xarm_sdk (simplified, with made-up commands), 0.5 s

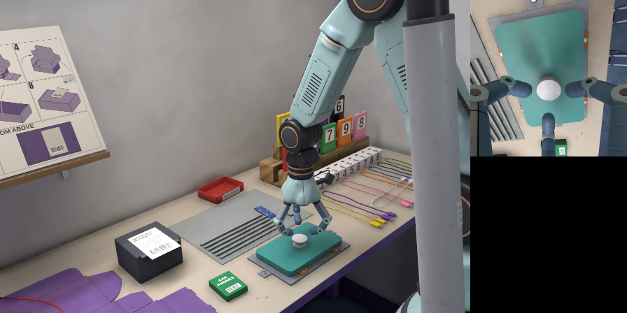R 323 -13 862, 0 0 -100, -75 66 0, 47, tips 0 -32 133, 27 15 133, -27 15 133. Base. Camera -254 700 1426, 69 -62 -37, -68 -73 -5
arm.set_servo_cartesian([323.5, -13.0, 862.1, -179.8, -0.1, -131.2])
arm.set_gripper_position(282)
arm.move_thumb(0.0, -31.8, 132.8)
arm.move_index(27.4, 15.4, 132.5)
arm.move_middle(-27.4, 15.5, 132.5)
base.move(0.0, 0.0, 0.0)

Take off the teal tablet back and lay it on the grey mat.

arm.set_servo_cartesian([322.9, -12.2, 849.1, -179.7, -0.1, -131.4])
arm.set_gripper_position(285)
arm.move_thumb(0.0, -32.0, 132.8)
arm.move_index(27.7, 15.5, 132.3)
arm.move_middle(-27.7, 15.5, 132.3)
